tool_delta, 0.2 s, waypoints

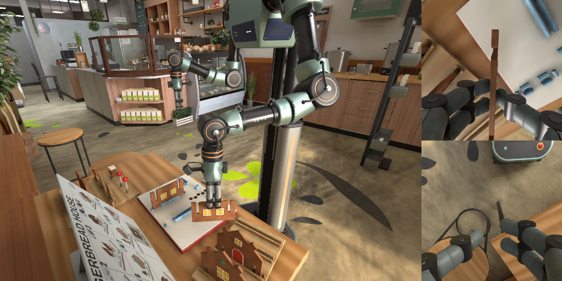R -181 286 1085, 0 100 0, 26 0 -97, 17, tips 0 -18 146, 12 17 147, -12 17 147. L -2 426 480, 0 100 -9, -4 9 99, 1, tips 0 11 145, 12 -7 146, -12 -7 147. Base. Camera 546, -1 42 91, 100 2 0

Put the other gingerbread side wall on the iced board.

R500500500500500500501i500500500m500500500 L529518497500499482499t500485493i500510495m500511495
